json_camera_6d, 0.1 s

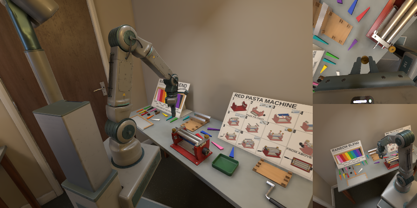R 112 63 911, 12 92 38, -24 40 -88, 23. Base. Camera 1371, -13 -92 -38
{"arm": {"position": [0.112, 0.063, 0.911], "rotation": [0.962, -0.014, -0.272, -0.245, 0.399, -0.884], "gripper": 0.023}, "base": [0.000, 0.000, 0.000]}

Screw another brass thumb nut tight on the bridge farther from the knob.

{"arm": {"position": [0.151, 0.086, 0.872], "rotation": [0.987, -0.069, -0.147, -0.108, 0.392, -0.913], "gripper": 0.000}, "base": [0.000, 0.000, 0.000]}
